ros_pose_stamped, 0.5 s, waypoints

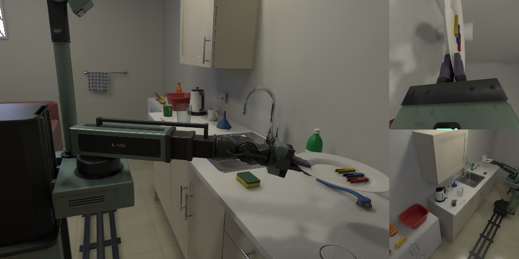R 648 -310 1116, 86 -45 -22, 19 -10 98, 6. Base. Camera 67 -885 1441, 34 90 -28, 94 -34 3
pose: {position: {x: 0.6479, y: -0.3102, z: 1.1155}, orientation: {x: 0.668, y: 0.404, z: 0.324, w: 0.535}}
gripper: {position: 0.0062}
base: {forward: 0.0000, left: 0.0000, turn_left: 0.000}

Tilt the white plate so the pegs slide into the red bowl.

pose: {position: {x: 0.6483, y: -0.3102, z: 1.1741}, orientation: {x: 0.668, y: 0.404, z: 0.324, w: 0.535}}
gripper: {position: 0.0002}
